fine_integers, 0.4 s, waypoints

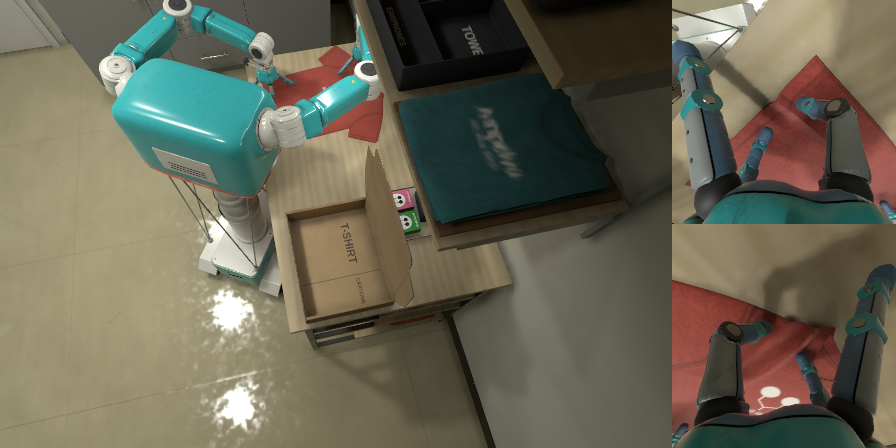R 595 -342 14, -1 0 -100, -81 -59 1, 43, tips 0 -27 123, 94 0 111, 0 30 124, -94 0 111. L 375 -39 14, 0 0 -100, 81 59 0, 41, tips 0 27 123, 94 0 111, 0 -28 123, -93 0 111. Base. Camera -570 -633 1226, 37 13 -92, 33 -95 0
59479,-34244,1385,27935,-14217,-82,4288,0,-2677,12325,9367,0,11082,0,2951,12364,-9365,0,11083,37494,-3911,1409,-14253,-27966,-47,4106,0,2662,12331,9353,0,11093,0,-2784,12336,-9348,0,11098,0,0,0

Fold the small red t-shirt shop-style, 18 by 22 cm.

59462,-34284,1126,27907,-14272,-91,2826,0,-1917,12327,9620,0,10835,0,2117,12366,-9619,0,10836,37586,-3876,1345,-14249,-27967,-87,2661,0,1899,12334,9611,0,10843,0,-1950,12337,-9607,0,10846,106,6,-10
